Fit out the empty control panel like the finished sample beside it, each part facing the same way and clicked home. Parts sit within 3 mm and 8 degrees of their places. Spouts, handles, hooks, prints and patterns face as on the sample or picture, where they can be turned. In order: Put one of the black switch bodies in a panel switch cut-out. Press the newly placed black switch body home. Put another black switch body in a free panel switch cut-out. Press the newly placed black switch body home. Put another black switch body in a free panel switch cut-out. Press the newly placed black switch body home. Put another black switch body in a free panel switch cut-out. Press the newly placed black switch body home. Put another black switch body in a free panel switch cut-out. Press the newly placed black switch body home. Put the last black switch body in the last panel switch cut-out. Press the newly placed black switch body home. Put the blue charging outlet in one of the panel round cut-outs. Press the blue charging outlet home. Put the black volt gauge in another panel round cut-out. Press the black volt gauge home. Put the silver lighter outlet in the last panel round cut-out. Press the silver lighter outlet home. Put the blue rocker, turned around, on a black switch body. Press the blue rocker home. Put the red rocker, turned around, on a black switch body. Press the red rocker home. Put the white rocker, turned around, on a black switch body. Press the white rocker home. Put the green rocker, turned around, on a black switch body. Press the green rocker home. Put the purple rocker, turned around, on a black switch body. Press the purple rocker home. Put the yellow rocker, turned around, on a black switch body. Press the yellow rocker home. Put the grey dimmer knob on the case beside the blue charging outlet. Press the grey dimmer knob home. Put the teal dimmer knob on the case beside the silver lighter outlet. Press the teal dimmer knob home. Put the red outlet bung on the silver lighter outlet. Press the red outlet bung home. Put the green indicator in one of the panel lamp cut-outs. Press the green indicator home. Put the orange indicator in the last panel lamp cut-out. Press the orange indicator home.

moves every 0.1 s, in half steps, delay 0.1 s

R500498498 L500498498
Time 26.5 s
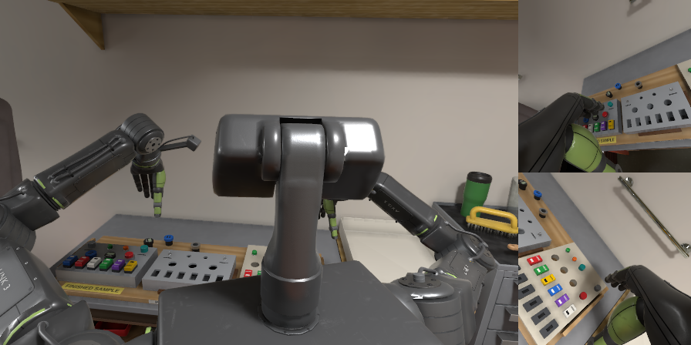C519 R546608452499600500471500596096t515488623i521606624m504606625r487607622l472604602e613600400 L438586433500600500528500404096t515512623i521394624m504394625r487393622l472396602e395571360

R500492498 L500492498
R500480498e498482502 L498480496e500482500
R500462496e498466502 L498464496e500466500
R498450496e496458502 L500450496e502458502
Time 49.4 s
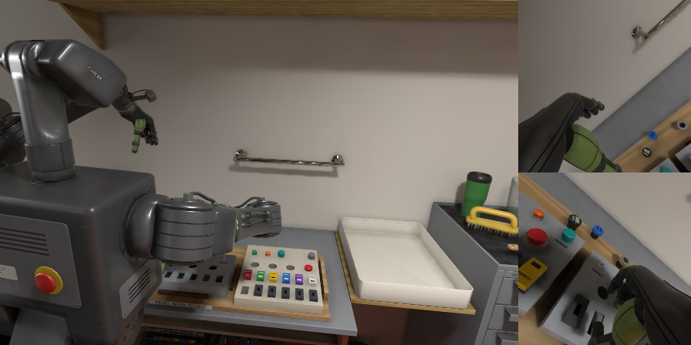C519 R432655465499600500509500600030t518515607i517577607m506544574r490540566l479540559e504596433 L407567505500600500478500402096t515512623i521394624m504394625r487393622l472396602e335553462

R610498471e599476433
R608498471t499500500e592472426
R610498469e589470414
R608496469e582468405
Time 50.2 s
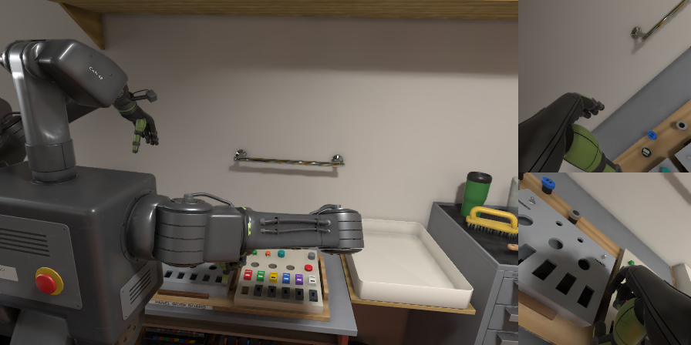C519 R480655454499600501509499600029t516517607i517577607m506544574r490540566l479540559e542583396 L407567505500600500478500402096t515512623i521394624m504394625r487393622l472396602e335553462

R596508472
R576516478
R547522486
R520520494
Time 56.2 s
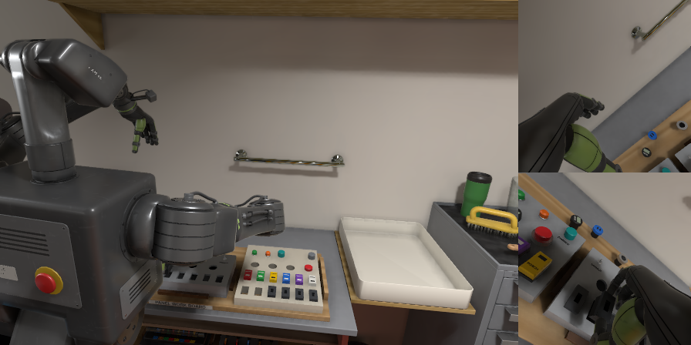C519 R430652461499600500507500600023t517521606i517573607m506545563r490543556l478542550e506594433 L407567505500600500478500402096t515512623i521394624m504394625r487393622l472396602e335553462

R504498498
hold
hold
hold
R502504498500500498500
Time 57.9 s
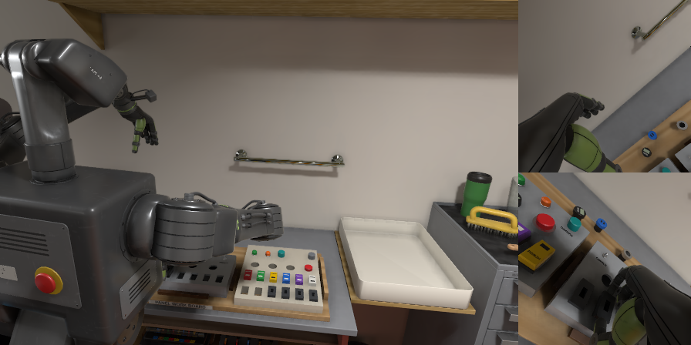C519 R431659461501600500507500600023t517521606i517573607m506545563r490543556l478542550e505597432 L407567505500600500478500402096t515512623i521394624m504394625r487393622l472396602e335553462

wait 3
Rt500503499i501497499
Rt499500500i500499500
R500500498t500498500i500502500
Rt498496500i499503500
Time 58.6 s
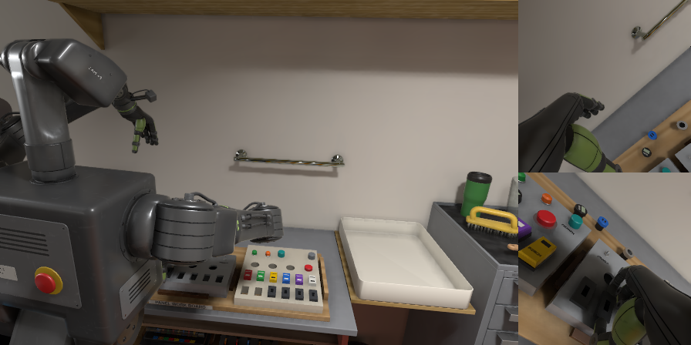C519 R431660461501600500507500600024t517520606i517574607m506545563r490543556l478542550e505598432 L407567505500600500478500402096t515512623i521394624m504394625r487393622l472396602e335553462

hold
Rt500498500
Ri500501500m500499502r500499501l500499501
R502496498
R502490498t501499500
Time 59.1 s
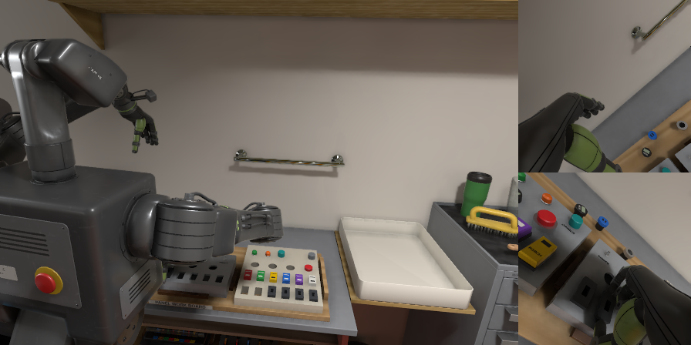C519 R431660461501600500507500600028t516517606i516576607m506544564r490543556l478541551e504599432 L407567505500600500478500402096t515512623i521394624m504394625r487393622l472396602e335553462

R500480498t500499500m500500503r500499502l500500501
R501478508m500500506r500499504l501499505e502484506
R504486524500500504500m500500506l501500504e506484503
R505494530m500500506r500499506l500499502e508490501
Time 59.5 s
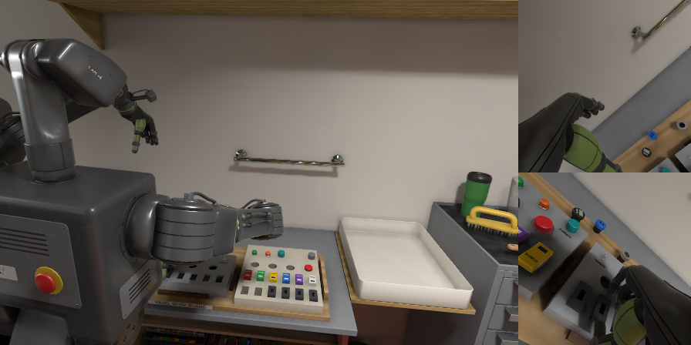C519 R431657463501600500507500600029t516517607i516577607m506544569r490541560l478540554e505597432 L407567505500600500478500402096t515512623i521394624m504394625r487393622l472396602e335553462

R504502522500500502500r500499505l501498503e504496500
R503508512m500500503r500499504
R502516502r500500502l501500504
R502518496l500500502
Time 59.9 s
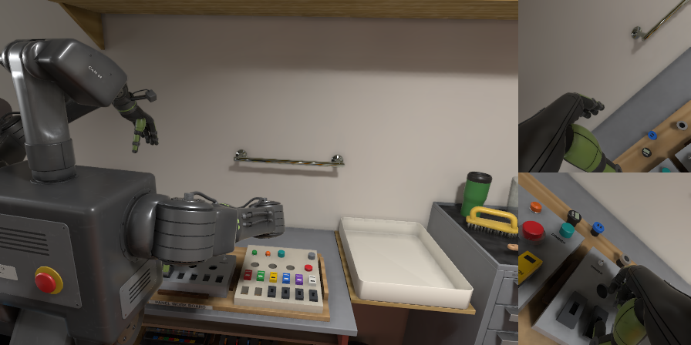C519 R431658467499600500507500600029t516516607i516577607m506544574r490540565l479538558e506595432 L407567505500600500478500402096t515512623i521394624m504394625r487393622l472396602e335552462

R502522496
R504526496
R506530498502500500500
R506530498
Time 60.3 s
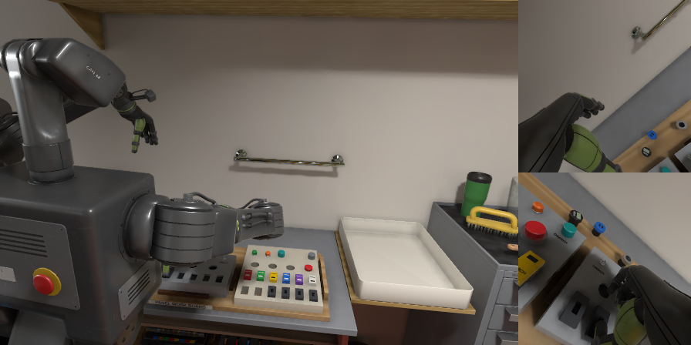C519 R430659467499600499507501600028t514518606i516577607m506544574r490540566l479539559e505596432 L407567504500600500478500402096t515512623i521394624m504394625r487393622l472396602e335553462

Rt503498501l500501500
hold
hold
R506508498t504498501
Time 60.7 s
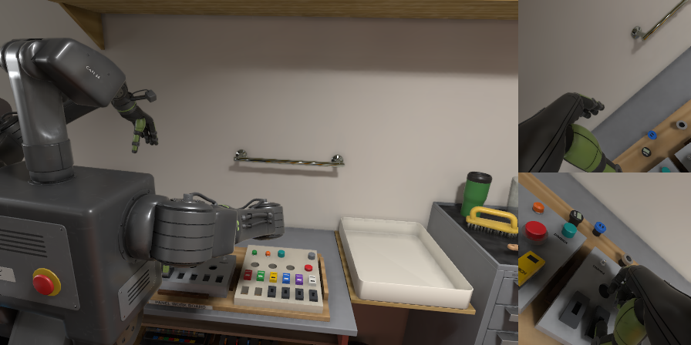C519 R430659467498600499507501600028t514518606i516577607m506544574r490540566l478539559e505596432 L407567504500600500478500402096t515512623i521394624m504394625r487393622l472396602e335553462

R510490495
R529480490e529484490
R557476481t500499500e554476475
R584484473t498500500e577478455
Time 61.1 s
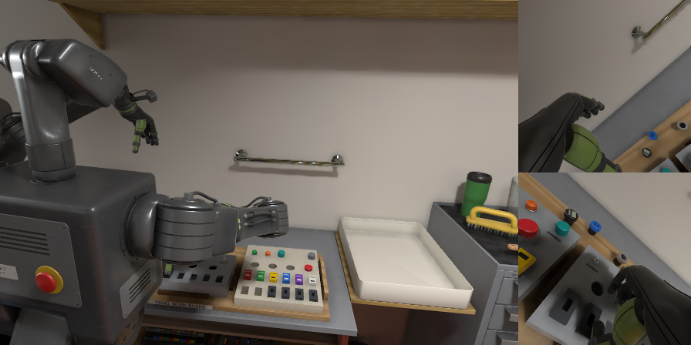C519 R435656467499600500507500600029t518516607i516577607m506544574r490540566l478539559e508595431 L407567506500600500478500402096t515512623i521394624m504394625r487393622l472396602e335553462

R602492469500502500500t498501500e589476438
R610496469500502500500e592472424
R612496471e585472413
R612500469e580470403
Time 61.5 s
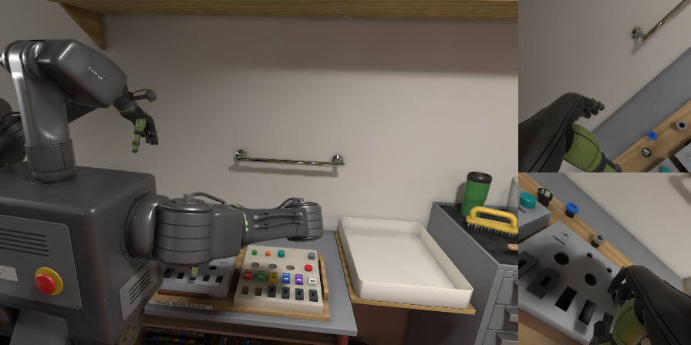C519 R457655461499600501508500600029t516517607i516577607m506544574r490540566l478539559e527589418 L407567505500600500478500402096t515512623i521394624m504394625r487393622l472396602e335553462

R608498469
R608498469500502500500
R608498471
R610498471
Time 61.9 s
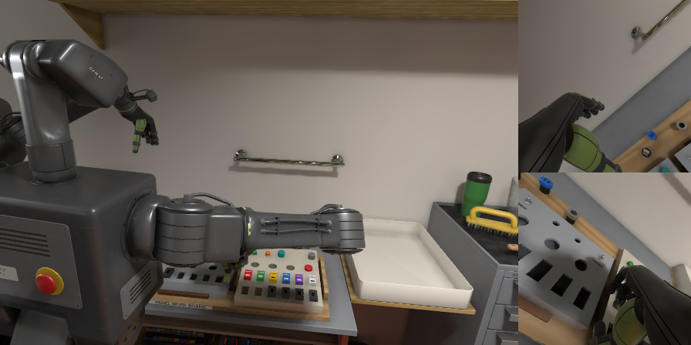C519 R482655455499600501509499600029t516517607i516577607m506544574r490540566l478539559e543583396 L407567505500600500478500402096t515512623i521394624m504394625r487393622l472396602e335553462

R608498471
R602504471
R588512475
R561520483
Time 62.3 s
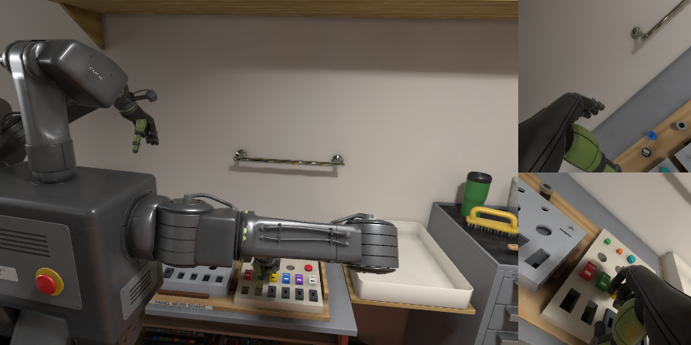C519 R505656449499600501509499600029t516517607i516577607m506544574r490540566l478539559e549577372 L407567505500600500478500402096t515512623i521394624m504394625r487393622l472396602e335553462

R533522489
R512514495
hold
R498498500500502500500
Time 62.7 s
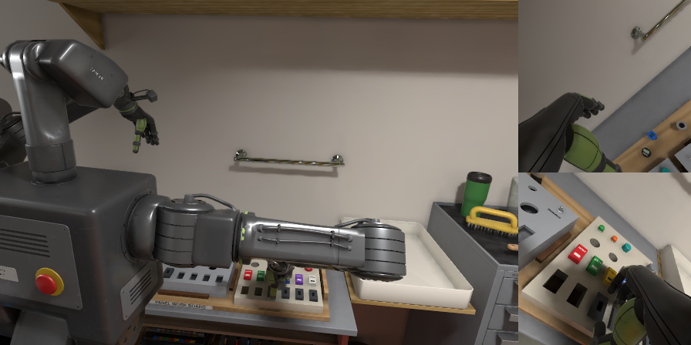C519 R512660448499600501509499600029t516517607i516577607m506544574r490540566l478539559e549576366 L407567505500600500478500402096t515512623i521394624m504394625r487393622l472396602e335553462

hold
R498500498
R498508498
R498516498e499500516
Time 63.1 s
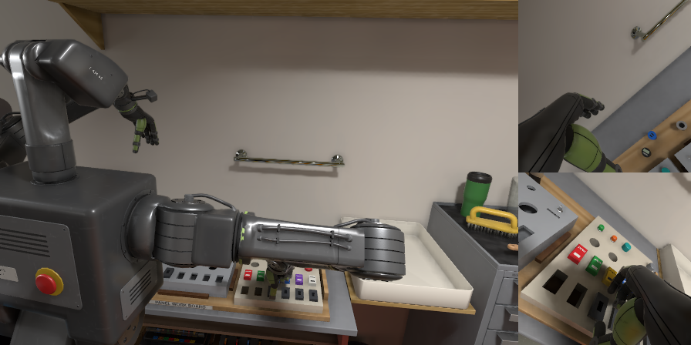C519 R512660448498600501510499600029t516517607i516577607m506544574r490540566l478539559e549576366 L407567505500600500478500402096t515512623i521394624m504394625r487393622l472396602e335553462

R498520498
R496516500
R498510498
R498502498
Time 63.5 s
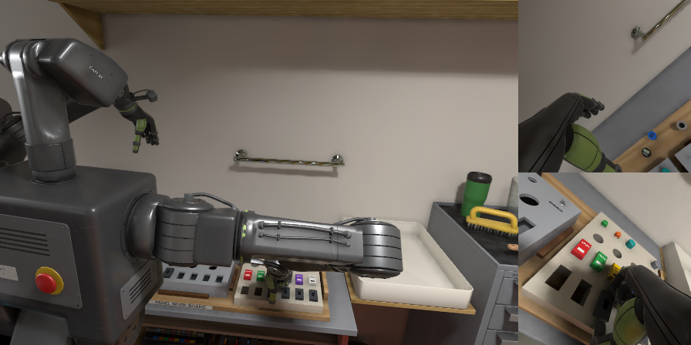C519 R511664448498600501510499600029t516517607i516577607m506544574r490540566l478539559e549577369 L407567505500600500478500402096t515512623i521394624m504394625r487393622l472396602e335553462

hold
hold
Rt501505500i501496501
Rt501506500i500496501
Ri500500501
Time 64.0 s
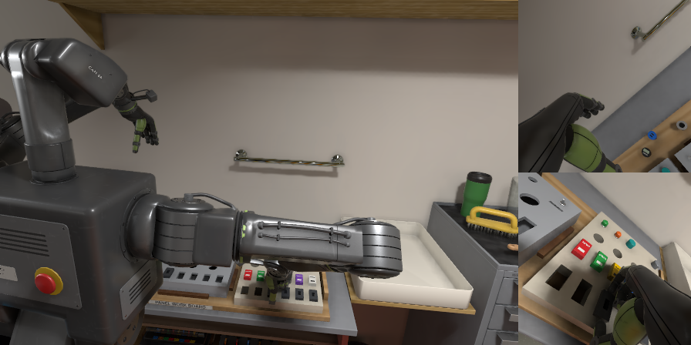C519 R511664448499600501510500600028t516518607i516576607m506544574r490540566l478539559e549577369 L407567505500600500478500402096t515512623i521394624m504394625r487393622l472396602e335553462

Rt500499500i500499500
Rt500501499i500497499m500500499
Rt500503499i501494499m500500497r500500497l501500497
Rt500506498i501493498
Rt500505499m500500497r500500497
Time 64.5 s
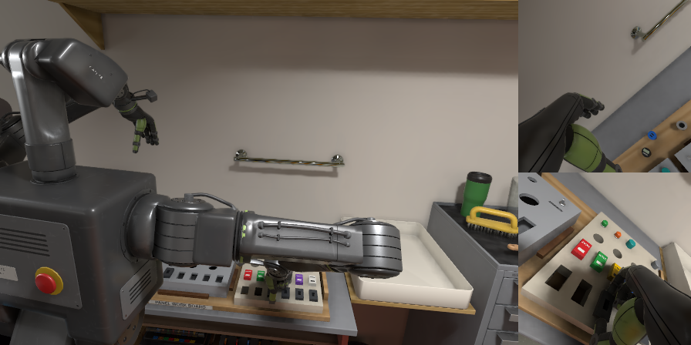C519 R511665448498600501510499600023t516521606i516574607m506544573r490540565l479539559e549577369 L407567505500600500478500402096t515512623i521394624m504394625r487393622l472396602e335553462

Rt501507499i501493499m500500497r500500497l501500498
Rm500500497l500500498
Rm500500497r500500497l500500498
R498498498i501492498m500500497r500500497l500500498
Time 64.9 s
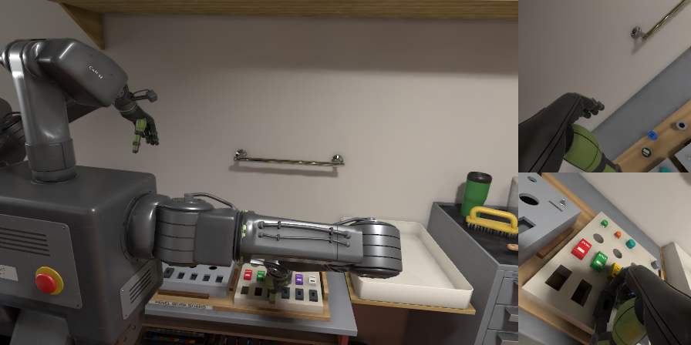C519 R512665448499600501510499600023t516521606i517573607m506544569r490540561l479540555e549577369 L407567505500600500478500402096t515512623i521394624m504394625r487393622l472396602e335553462

R498490498
R498478498t500506498m500500497r500501498l500501498
R498462498
R496452498
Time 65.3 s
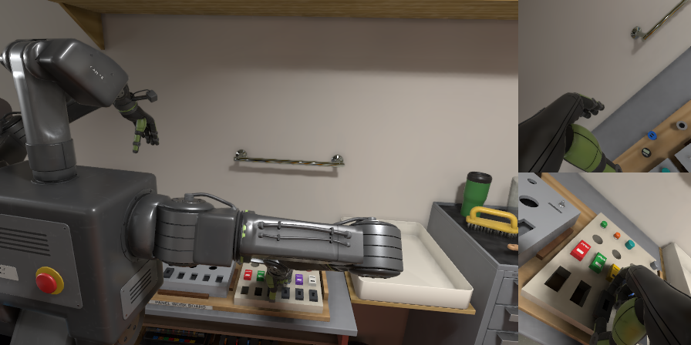C519 R511663448498600501510500600023t517521607i517573607m506544566r490540558l479540553e549576368 L407567505500600500478500402096t515512623i521394624m504394625r487393622l472396602e335553462

R478452502m500501498r499501499l500501499
R456456506
R425470514
R399484521i501493498r500501499
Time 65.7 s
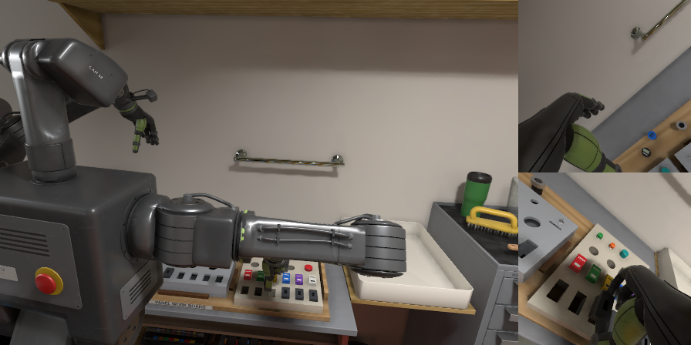C519 R507653448499600501510499600023t516521606i517573607m506545563r490541557l478541552e549574367 L407567505500600500478500402096t515512623i521394624m504394625r487393622l472396602e335553462

R387494522e483522610
R383496522e470526621
R383496522e458530622
R383498520500498500500e442532621
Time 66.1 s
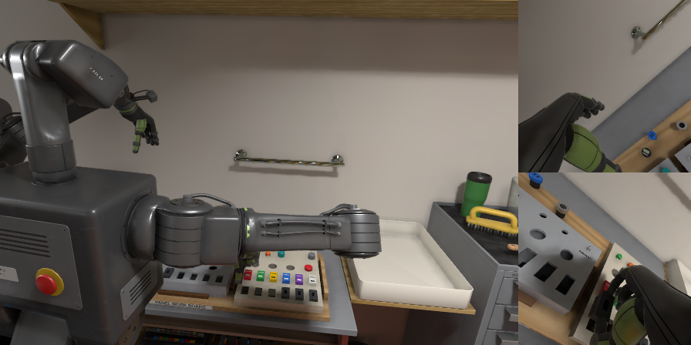C519 R484651453499600500510500600023t516521606i517573607m506545563r490542556l478541551e546579389 L407567505500600500478500402096t515512623i521394624m504394625r487393622l472396602e335553462

R383500520e432534616
R385498520e419532609
R391500519e414530596
R401500518e418526577
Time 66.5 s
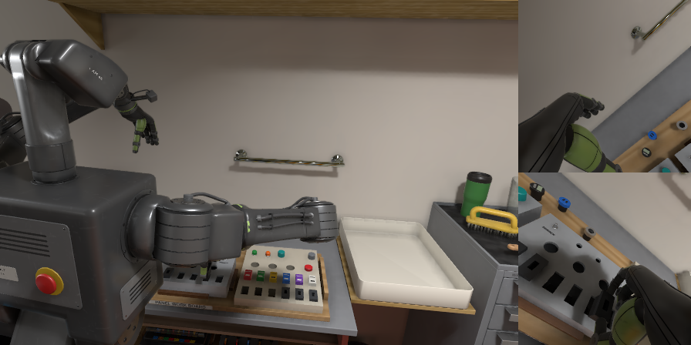C519 R459651457499600500509500600023t516521606i517573607m506545563r490542556l478541551e531586415 L407567505500600500478500402096t515512623i521394624m504394625r487393622l472396602e335553462

R425502512
R452502506
R478502502
hold
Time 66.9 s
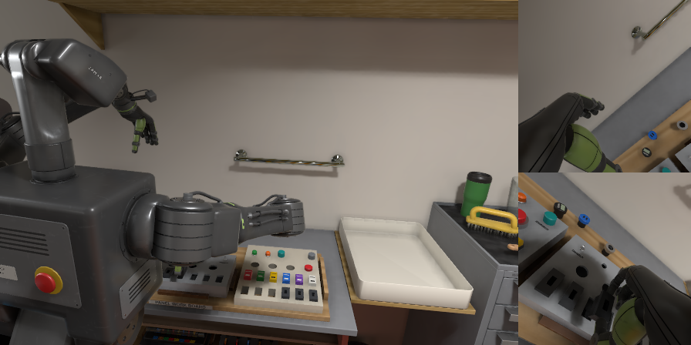C519 R442652460499600500509500600023t516521606i517573607m506545563r490542556l478541551e516591427 L407567505500600500478500402096t515512623i521394624m504394625r487393622l472396602e335553462

hold
hold
R502504498
R500510498502500498500
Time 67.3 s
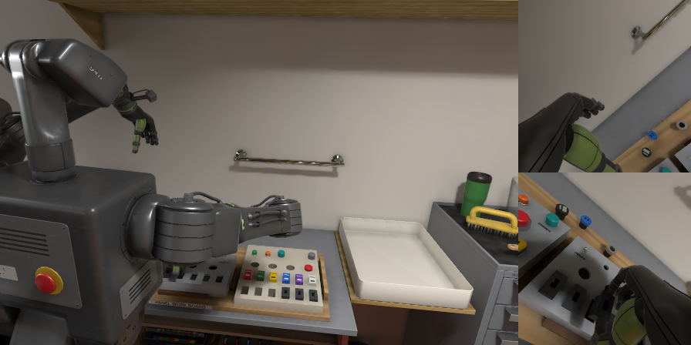C519 R441652460499600500509500600023t516521606i517573607m506545563r490542556l478541551e516592427 L407567505500600500478500402096t515512623i521394624m504394625r487393622l472396602e335553462

R500512498
R500510498
R502508498
R502508498
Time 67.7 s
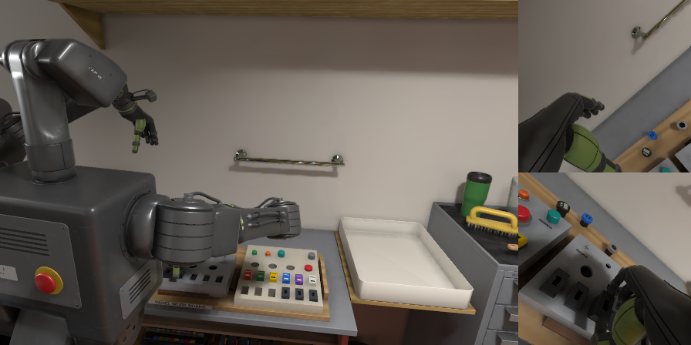C519 R441655460500600501509499600023t516521606i517573607m506545563r490542556l478541551e515593427 L407567505500600500478500402096t515512623i521394624m504394625r487393622l472396602e335553462

hold
hold
hold
R500508498
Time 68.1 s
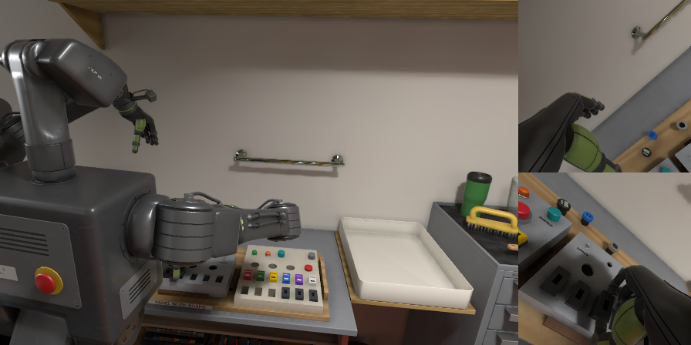C519 R441656460500600501509499600023t516521606i517573607m506545563r490542556l478541551e515594427 L407567505500600500478500402096t515512623i521394624m504394625r487393622l472396602e335553462

R500516498
R502518498
R502514498
Re498498502
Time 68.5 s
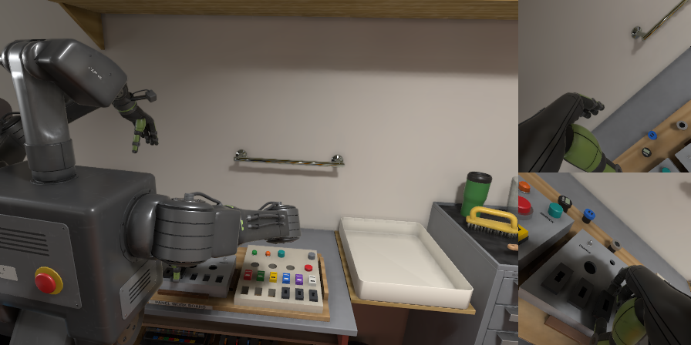C519 R441659460500600501509499600023t516521606i517573607m506545563r490542556l478541551e515596426 L407567505500600500478500402096t515512623i521394624m504394625r487393622l472396602e335553462

R500500498
hold
hold
Rt500503499i500496499
Rt501500500i500499500
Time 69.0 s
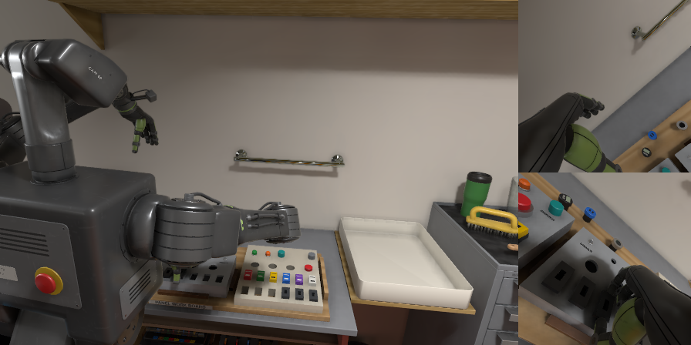C519 R441660460500600501509499600023t516521606i517573607m506545563r490542556l478541551e515596427 L407567505500600500478500402096t515512623i521394624m504394625r487393622l472396602e335553462

Rt500498500i500502500
Rt499496500i500503500
hold
hold
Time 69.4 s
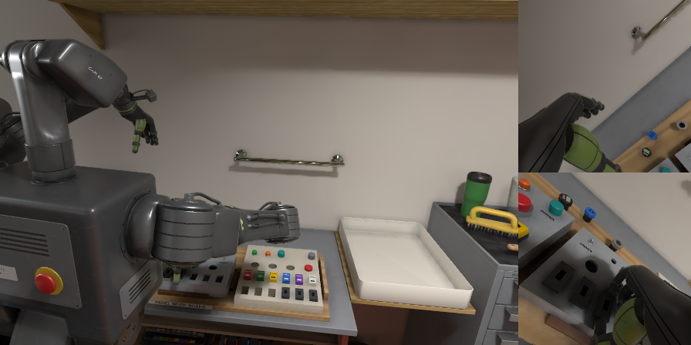C519 R441660460500600501509499600027t516518606i516575607m506545563r490542556l478541551e515596427 L407567505500600500478500402096t515512623i521394624m504394625r487393622l472396602e335553462

Rt500499500m500499505r500498503l500499503
Rl500499504
R500490498l501499502
R500480498r500500501l501500501
R501478508m500500503r500500502l500500502
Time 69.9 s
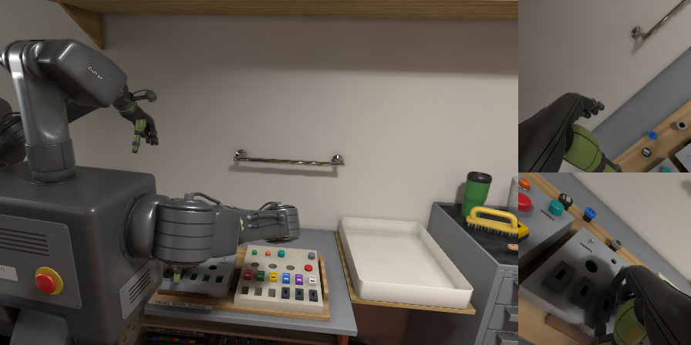C519 R441660460500600501509499600028t516517606i516576607m506544567r490540559l478540554e515595427 L407567505500600500478500402096t515512623i521394624m504394625r487393622l472396602e335553462

R502486526m500500505
R503494532500502502500m500500505r500500502l500500503
R502502524i499501500r500500502
R501508512500500500500m500500502r500500502
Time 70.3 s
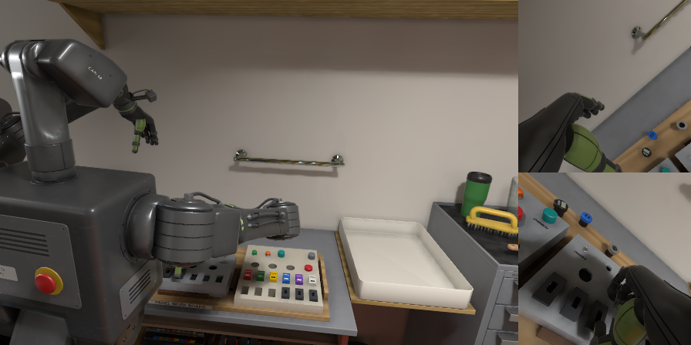C519 R441657465499600501510499600028t516517607i516576607m506544572r490540561l478540557e515594427 L407567505500600500478500402096t515512623i521394624m504394625r487393622l472396602e335553462

R502514502i500501500r500500502l501500501
R502518496r500500502
R502522496r500500502l500499501e498506500
R502526498500500500500r500500502l500499501
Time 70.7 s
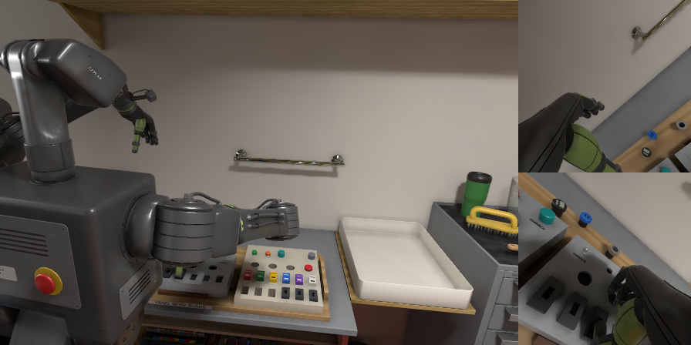C519 R441658466499600501509499600028t515518606i516577607m506544574r490540564l479540558e514594427 L407567504500600500478500402096t515512623i521394624m504394625r487393622l472396602e335553462

R504528498
Rt502498501
R506528498t503498501
Rt503497501
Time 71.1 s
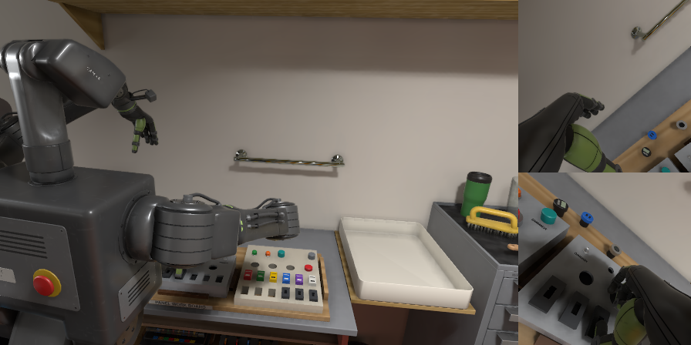C519 R441659466498600500509500600028t515518606i516577607m506544574r490540566l478539559e514594428 L407567504500600500478500402096t515512623i521394624m504394625r487393622l472396602e335553462

hold
hold
R504508496t503497501
R508488495
R527478490t502497501
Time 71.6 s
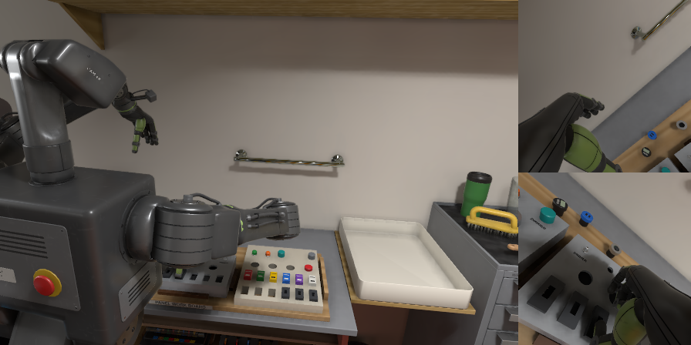C519 R441659466498600499509501600028t517518606i516577607m506544574r490540566l478539559e515593428 L407567505500600500478500402096t515512623i521394624m504394625r487393622l472396602e335553462

R554476479t500498500e549476468
R584484471t498501500e572472444
R604492469e582472423
R610498469e583472409
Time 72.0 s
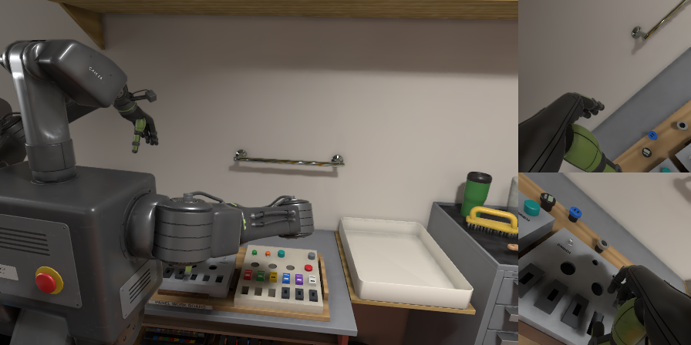C519 R452655464499600501509500600031t518515607i516577607m506544574r490540566l478539559e525589421 L407567505500600500478500402096t515512623i521394624m504394625r487393622l472396602e335553462

R610498471e574466403
R610498471
R608498471
R608498469
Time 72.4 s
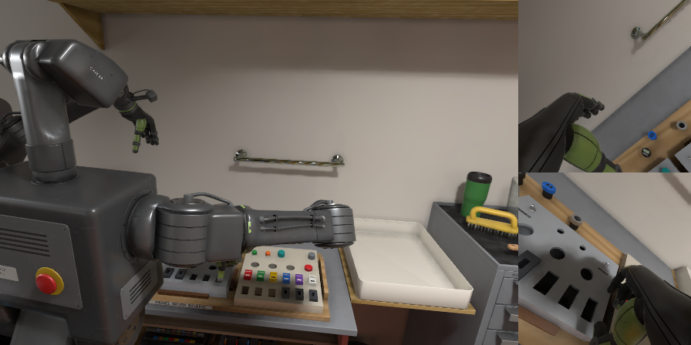C519 R477655458499600501509499600029t516516607i516577607m506544574r490540566l478539559e541582399 L407567505500600500478500402096t515512623i521394624m504394625r487393622l472396602e335553462

R608496471
R610498471
R608500471
R598504472
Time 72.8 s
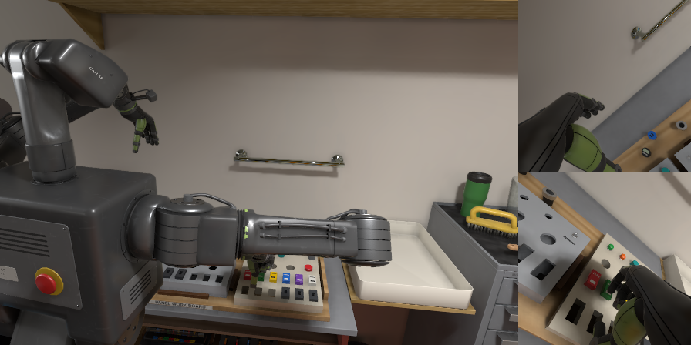C519 R501655452499600501509499600029t516516607i516577607m506544574r490540566l478539559e549577375 L407567505500600500478500402096t515512623i521394624m504394625r487393622l472396602e335553462

R586510475
R561518483
R533522491
R512514495
